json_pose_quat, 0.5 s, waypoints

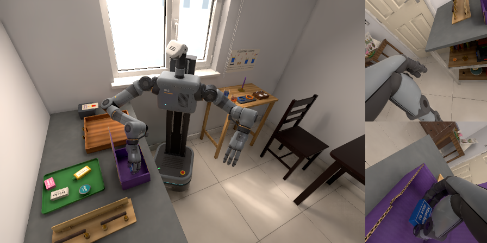R 567 -157 61, 15 -25 -96, 83 56 -2, 49, tips 17 15 124, 27 81 125, 6 80 125, -14 43 56. L 481 358 202, 0 0 -100, -94 34 0, 96, tips 17 13 122, 29 -106 123, 6 -107 125, -18 -107 121. Base. Camera 1098 133 860, -78 -6 -62, -14 99 9
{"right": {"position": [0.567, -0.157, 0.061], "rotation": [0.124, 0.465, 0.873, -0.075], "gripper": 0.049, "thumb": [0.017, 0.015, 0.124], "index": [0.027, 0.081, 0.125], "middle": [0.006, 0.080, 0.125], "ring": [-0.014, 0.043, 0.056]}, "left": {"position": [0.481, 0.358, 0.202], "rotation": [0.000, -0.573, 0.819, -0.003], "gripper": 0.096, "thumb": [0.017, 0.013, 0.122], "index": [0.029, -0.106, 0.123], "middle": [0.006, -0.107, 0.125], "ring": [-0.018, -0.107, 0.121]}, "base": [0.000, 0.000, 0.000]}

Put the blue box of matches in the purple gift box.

{"right": {"position": [0.567, -0.158, 0.025], "rotation": [0.126, 0.465, 0.873, -0.074], "gripper": 0.034, "thumb": [0.016, 0.023, 0.123], "index": [0.027, 0.076, 0.124], "middle": [0.006, 0.077, 0.124], "ring": [-0.013, 0.043, 0.056]}}
